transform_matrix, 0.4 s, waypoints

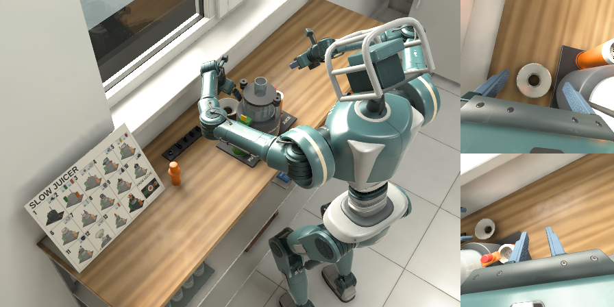R 542 -166 993, 64 5 -77, 9 -100 1, 36. L 632 102 907, 17 -44 -88, -94 -34 -1, 110. Base. Camera -565 865 2271, 53 -34 -78, -55 -84 0
right matrix: 0.764 0.087 0.639 0.542 0.073 -0.996 0.048 -0.166 0.641 0.010 -0.767 0.993; gripper: 0.036
left matrix: 0.300 -0.939 0.167 0.632 -0.828 -0.343 -0.444 0.102 0.475 -0.006 -0.880 0.907; gripper: 0.110
base: 0.000 0.000 0.000

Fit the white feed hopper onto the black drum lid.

right matrix: 0.764 0.087 0.640 0.542 0.073 -0.996 0.048 -0.166 0.641 0.010 -0.767 0.994
left matrix: 0.301 -0.939 0.169 0.632 -0.827 -0.345 -0.444 0.103 0.475 -0.006 -0.880 0.827
